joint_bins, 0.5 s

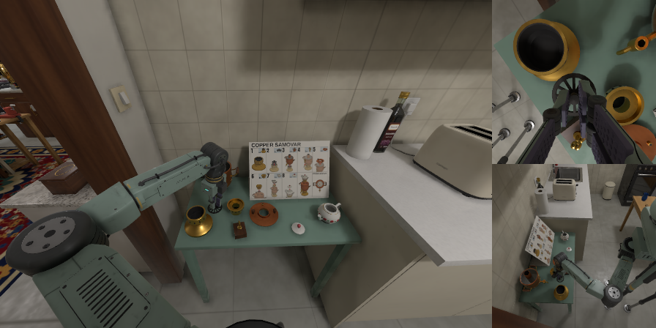R joints -74 98 88 107 -91 -91 78, 691 194 129, 6 13 -99, 93 -38 0, 11. Torso joints 601. Base. Camera 244 10 648, 82 9 -57, 11 -99 0

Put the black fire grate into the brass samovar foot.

103 125 128 120 131 132 164 1 127 128 128 128
